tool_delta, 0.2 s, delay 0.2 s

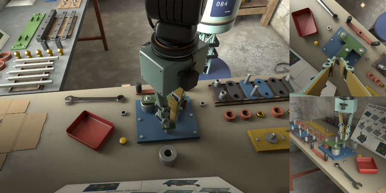R 48 465 320, 0 100 0, 81 0 59, 18. Camera 562, -4 76 65, 100 5 0

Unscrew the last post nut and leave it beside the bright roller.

R500500500500500424482
